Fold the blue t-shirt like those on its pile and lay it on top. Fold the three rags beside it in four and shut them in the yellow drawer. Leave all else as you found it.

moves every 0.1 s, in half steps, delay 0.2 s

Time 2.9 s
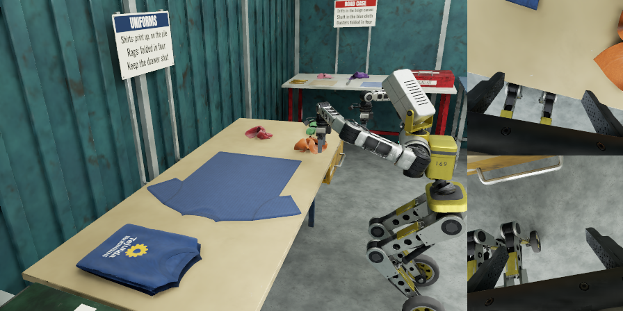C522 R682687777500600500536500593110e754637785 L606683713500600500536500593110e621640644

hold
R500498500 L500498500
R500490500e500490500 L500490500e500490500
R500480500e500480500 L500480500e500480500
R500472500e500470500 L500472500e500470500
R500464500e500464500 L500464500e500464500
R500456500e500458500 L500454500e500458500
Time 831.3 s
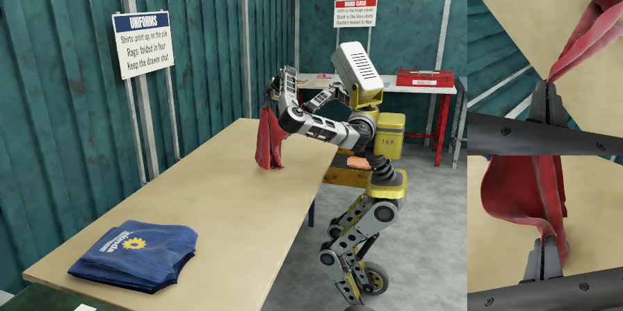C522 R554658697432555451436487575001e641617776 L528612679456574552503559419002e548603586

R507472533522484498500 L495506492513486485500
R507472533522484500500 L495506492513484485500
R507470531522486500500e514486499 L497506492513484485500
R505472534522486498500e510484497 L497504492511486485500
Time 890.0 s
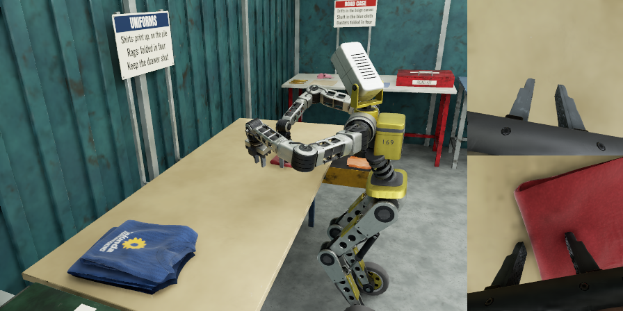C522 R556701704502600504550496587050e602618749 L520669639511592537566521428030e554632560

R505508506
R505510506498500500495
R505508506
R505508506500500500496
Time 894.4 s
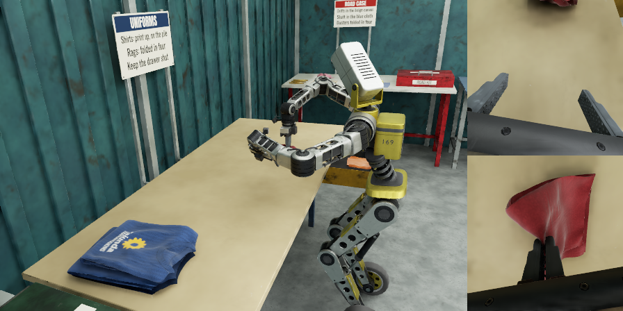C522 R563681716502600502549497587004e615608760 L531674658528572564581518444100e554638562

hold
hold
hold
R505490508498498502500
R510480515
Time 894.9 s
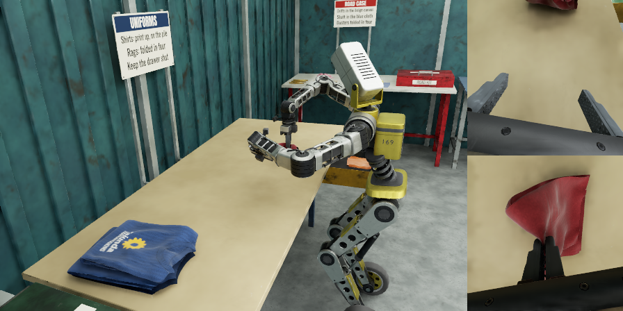C522 R563680716502600502549497587004e615608760 L531674658529571564581518444100e554638562

R512474519498498502500
R510476519498498500500
R510476517498498500500
R510476519498498500500
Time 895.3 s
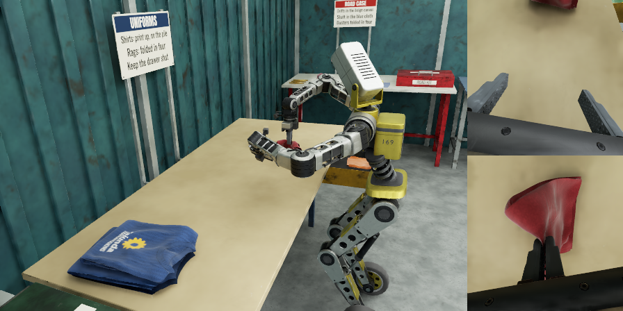C522 R565676720500600501547499588004e620607763 L531674658529571564581518444100e554638562

R514472523
R519472526500498500500
R521472528
R521472528500498500500
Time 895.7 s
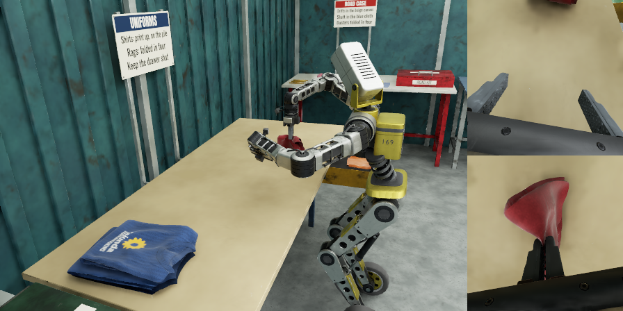C522 R568670725500600500546500589004e626606767 L531674658529571564581518444100e554638562

R521476526500498500500
R518482522500498500500e529492511
R518486522500498500500
R518486522500498500500
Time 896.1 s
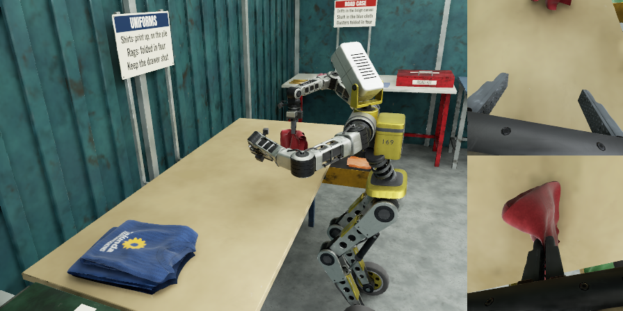C522 R572665730500600500545500589004e633605769 L531674658529571564581518444100e554638562

R518486522500498500500
R516486519
R509490511
R502496504
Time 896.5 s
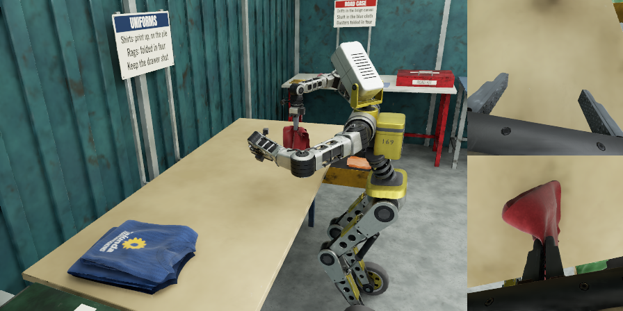C522 R576662735499600500544500590004e639605772 L531674658529571564581518444100e554638562

hold
hold
hold
hold
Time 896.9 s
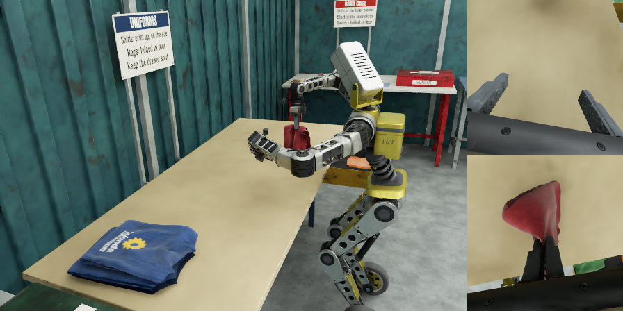C522 R577661735500600500544500590004e639605772 L531674658529571564581518444100e554638562

hold
hold
hold
hold
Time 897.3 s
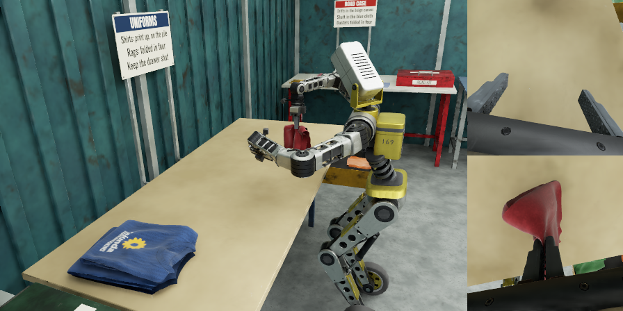C522 R577661735500600500544500590004e639605772 L531674658529571564581518444100e554638562

hold
hold
hold
hold
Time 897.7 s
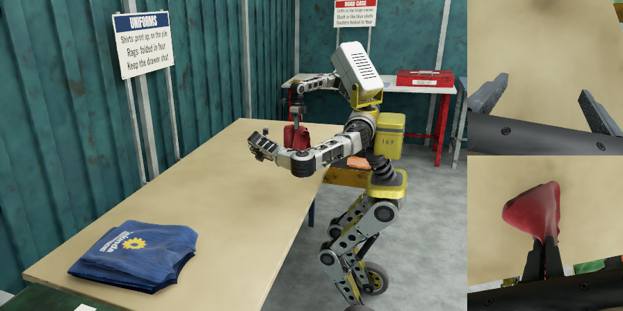C522 R577661735500600500544500590004e639605772 L531674658529571564581518444100e554638562

hold
hold
hold
hold
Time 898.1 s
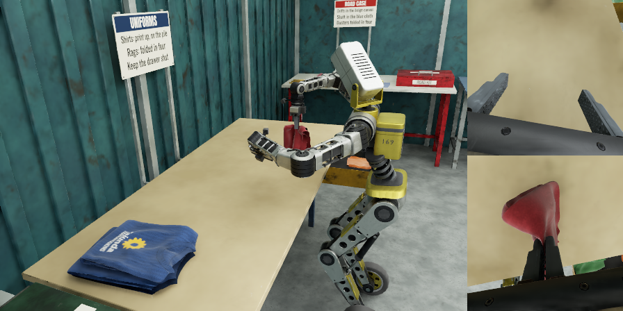C522 R577661735500600500544500590004e639605772 L531674658529571564581518444100e554638562

hold
hold
hold
hold
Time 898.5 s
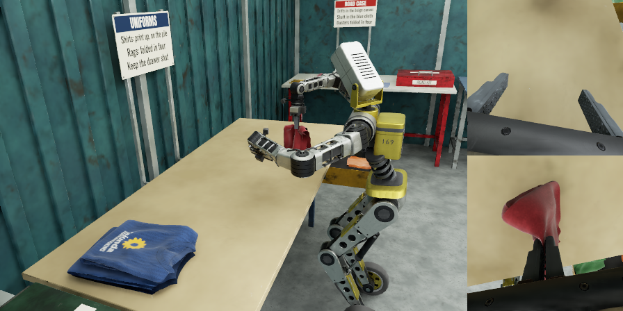C522 R577661735500600500544500590004e639605772 L531674658529571564581518444100e554638562

hold
hold
hold
R500500502490498505500
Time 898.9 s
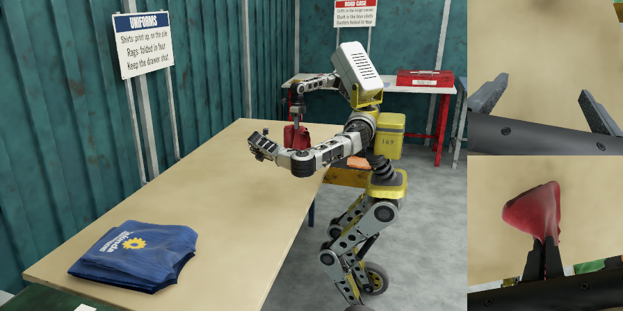C522 R577661735500600500544500590004e639605772 L531674658529571564581518444100e554638562

R500502502483498508500
R502502502479498508500
R502502502479498508500
R502500502479498510500
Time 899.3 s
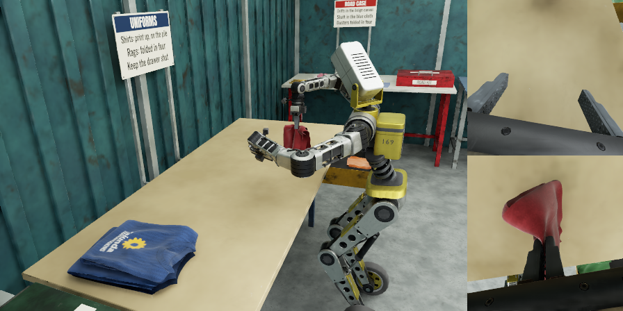C522 R577662736495599490542511590004e644608774 L531674658529571564581518444100e554638562

R502500502479498510500
R502500502479498510500
R500500502479498510500
R500500502479498508500
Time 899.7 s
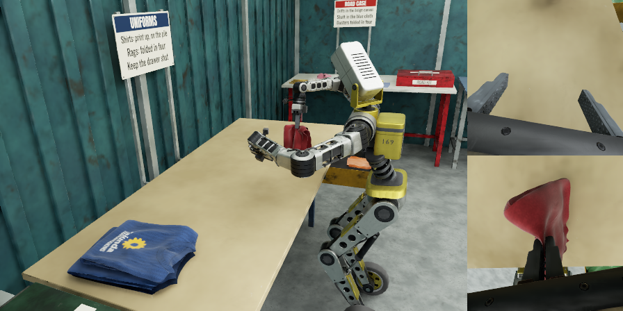C522 R577662736488596474540528587004e650613777 L531674658529571564581518444100e554638562

R502500502479498508500
R502502502479500510500
R502502502477500510500
R502502500477500510500
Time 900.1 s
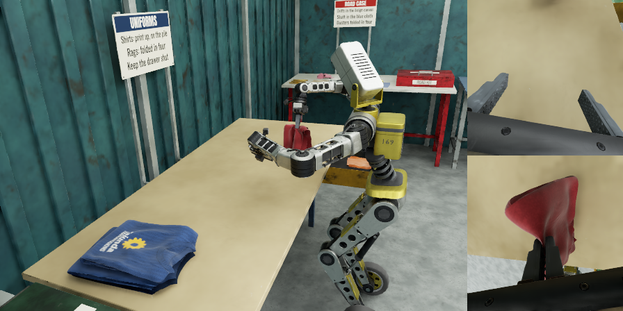C522 R577662737482590460536544582004e656618779 L531674658529571564581518444100e554638562

R502502502479500508500
R502502502479500508500
R500502502479500510500
R502500502479500510500
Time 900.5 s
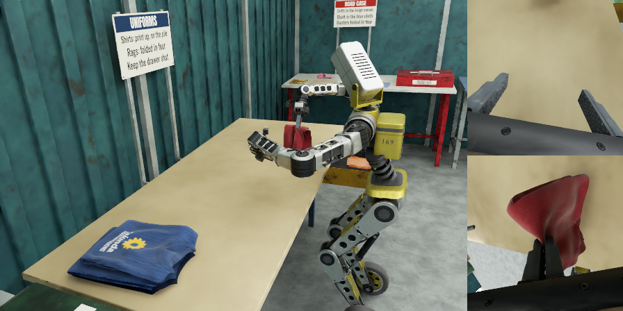C522 R578662737476580445533559573003e662623780 L531674658529571564581518444100e554638562

R502500502479500510500
R502502502479500508500
R502500502479500508500
R502500502486500505500
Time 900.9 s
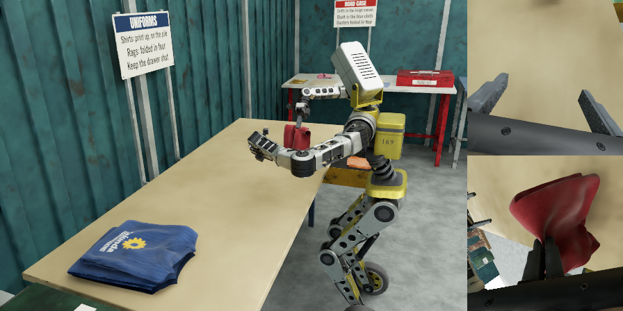C522 R578663737471569434528572563003e666626780 L531674658529571564581518444100e554638562

hold
hold
hold
hold
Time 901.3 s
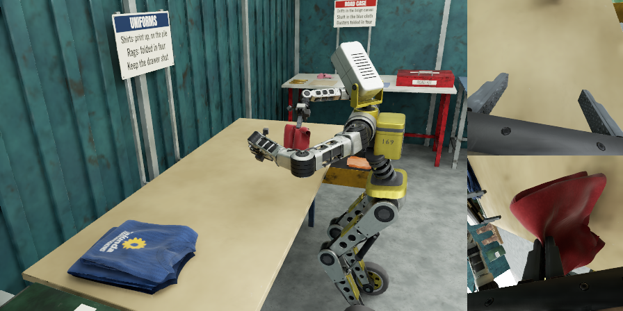C522 R579663737469564430526577559003e668627780 L531674658529571564581518444100e554638562

hold
hold
hold
hold
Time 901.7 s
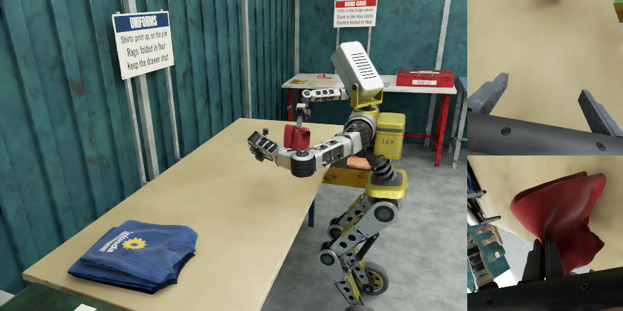C522 R579663737469564430526577559003e668627780 L531674658529571564581518444100e554638562

hold
R506498503506500497500
R511498507514500495500
R513498509518500494500e500486498
R513498509515500492500
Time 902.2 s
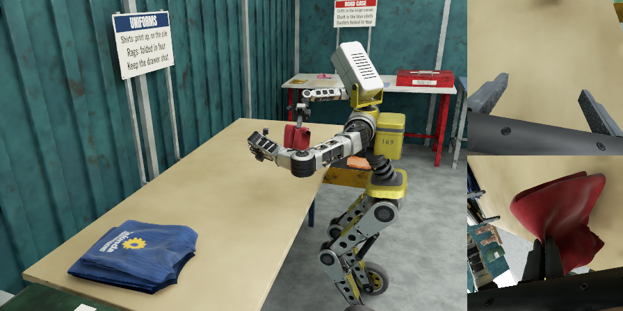C522 R579662738470567432527574561003e668627780 L531674658529571564581518444100e554638562

R515498509515500492500
R515500509515498492500
R513498509516500494500
R513498511518500494500
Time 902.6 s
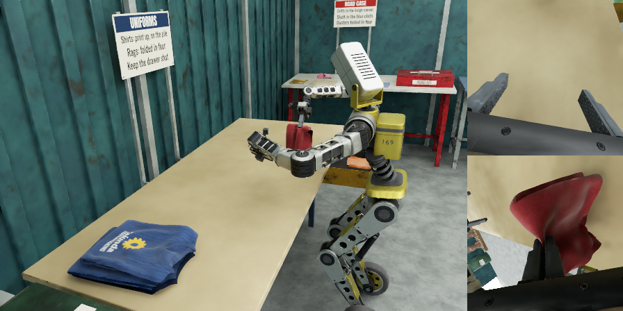C522 R582662740474576441531565570003e668625779 L531674658529571564581518444100e554638562

R515498511517500492500
R515500511515500492500
R513500513515500492500
R515500513515500492500
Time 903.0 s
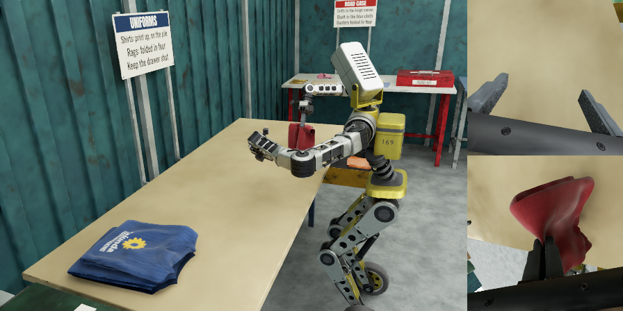C522 R585662742478584451534554577003e669623779 L531674658529571564581518444100e554638562

R515498513517500492500
R515498513518500494500
R513500513516500494500
R513500513515500492500
